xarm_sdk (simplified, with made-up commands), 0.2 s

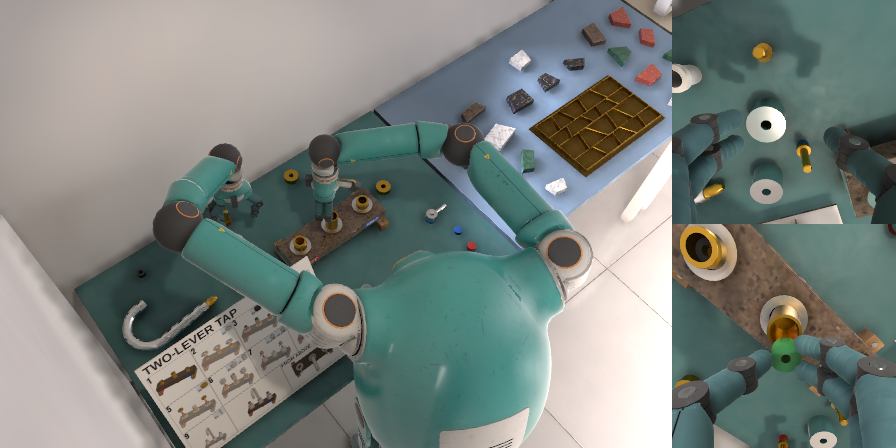R 433 144 138, 1 -1 -100, -93 36 -1, 16, tips 0 -18 145, 12 16 146, -12 15 146. L 484 359 112, 0 0 -100, 0 -100 0, 63, tips 0 40 145, 12 -39 147, -12 -40 147. Base. Camera -454 367 1545, 51 -14 -85, -26 -97 1
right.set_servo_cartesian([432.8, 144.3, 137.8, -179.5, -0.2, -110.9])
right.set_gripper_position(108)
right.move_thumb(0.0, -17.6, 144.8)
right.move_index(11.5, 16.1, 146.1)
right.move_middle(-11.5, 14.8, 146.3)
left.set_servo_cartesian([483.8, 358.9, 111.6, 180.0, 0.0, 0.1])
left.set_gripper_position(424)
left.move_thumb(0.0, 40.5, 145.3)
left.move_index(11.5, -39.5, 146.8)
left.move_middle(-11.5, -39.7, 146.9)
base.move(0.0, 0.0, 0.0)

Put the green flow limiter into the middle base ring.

right.set_servo_cartesian([432.1, 143.1, 137.8, -179.5, -0.2, -110.9])
right.set_gripper_position(9)
right.move_thumb(0.0, -9.2, 141.7)
right.move_index(11.5, 10.1, 144.0)
right.move_middle(-11.5, 8.8, 144.1)
left.set_gripper_position(428)
left.move_thumb(0.0, 41.5, 145.2)
left.move_index(11.5, -39.8, 146.9)
left.move_middle(-11.5, -40.1, 146.9)
base.move(-0.2, -0.1, 0.0)
